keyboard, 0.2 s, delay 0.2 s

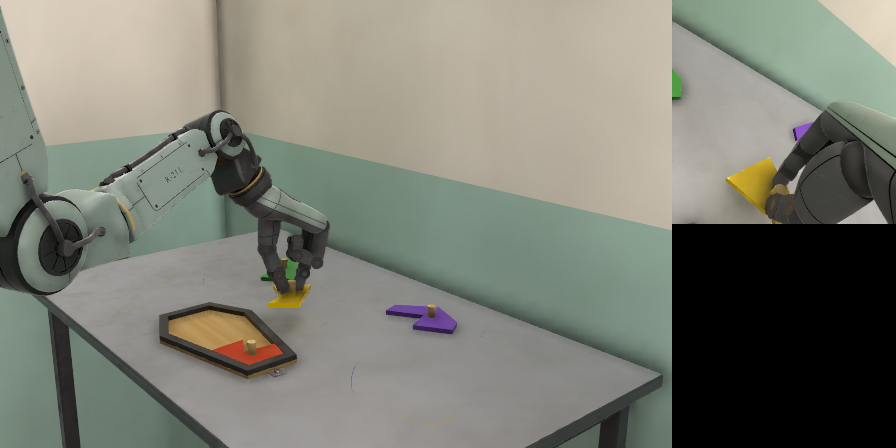R -66 410 1137, 1 100 0, 90 -1 43, 2, tips 19 39 148, 22 65 150, 8 54 76, -14 52 68. Camera 483, 0 27 96, 100 0 0

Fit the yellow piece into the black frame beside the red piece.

> a14 s14 q8 x2
